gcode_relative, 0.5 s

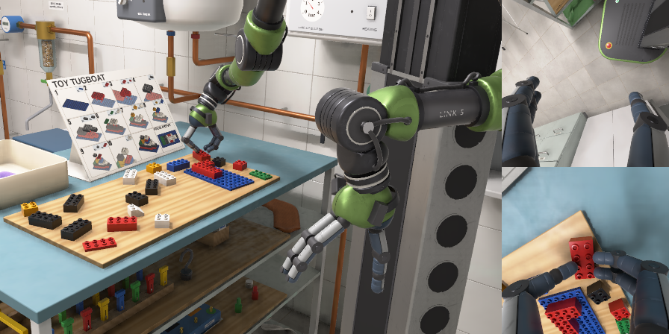R 158 -723 35, 0 0 -100, -96 -28 0, 19, tips 0 -19 129, 12 18 130, -12 18 130. L 148 221 140, 28 0 -96, -96 0 -28, 126, tips 0 75 145, 12 -74 147, -12 -74 147. Base. Camera 470 819 529, -28 -90 -32, -96 28 5

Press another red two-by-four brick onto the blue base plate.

T1 G91 G1 X-0.3 Y-0.1 Z-1.6 A0.0 B0.0 C0.0 S0.0
T1 M100 (thumb) 0.0 5.1 -3.5
T1 M100 (index) 0.0 -2.9 -1.5
T1 M100 (middle) 0.0 -2.7 -2.1
T2 G91 G1 X0.0 Y0.4 Z-0.1
